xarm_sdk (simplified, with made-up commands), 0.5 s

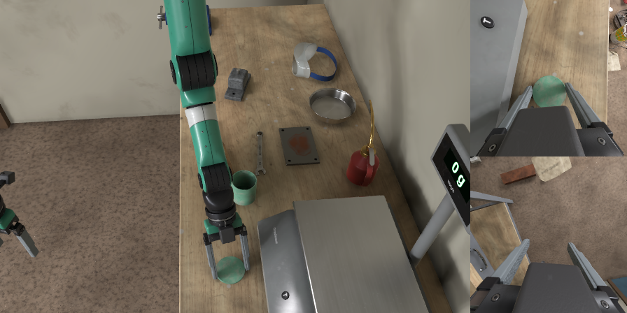R 383 -105 102, 0 0 -100, 0 -100 0, 80. L 267 366 15, 40 25 -88, 53 -85 0, 69. Base. Camera 725 500 971, -64 -17 -75, -26 97 0
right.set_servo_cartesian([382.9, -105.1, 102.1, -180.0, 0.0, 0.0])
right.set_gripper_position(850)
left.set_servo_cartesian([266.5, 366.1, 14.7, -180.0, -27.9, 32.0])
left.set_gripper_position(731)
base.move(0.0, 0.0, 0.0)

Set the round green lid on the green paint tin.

right.set_servo_cartesian([383.0, -105.1, 102.1, -180.0, 0.0, 0.0])
left.set_servo_cartesian([228.2, 363.1, 67.6, -180.0, -27.7, 42.2])
left.set_gripper_position(625)
base.move(-0.3, 0.2, 0.0)
